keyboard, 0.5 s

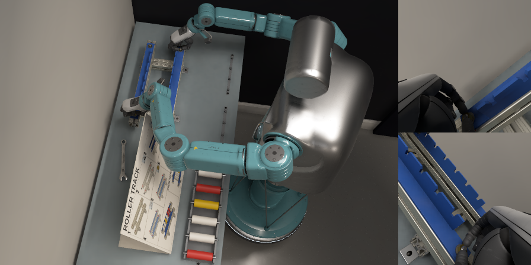R -17 1507 1081, 1 100 0, -99 1 -11, 2, tips 18 34 105, 18 58 108, 7 44 72. L -191 1504 764, 0 100 -2, 100 0 -2, 2, tips 18 -34 106, 20 -58 107, 6 -43 71. Base. Camera 2365, 4 91 42, 100 -4 0

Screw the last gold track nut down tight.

R> d2 e60 x2 thumb -1 -3 3 index -1 2 2 middle 0 0 -5 L> a3 r1 s2 k15 e36 j6 x2 thumb 0 3 2 index -1 -2 3 middle 0 0 -5
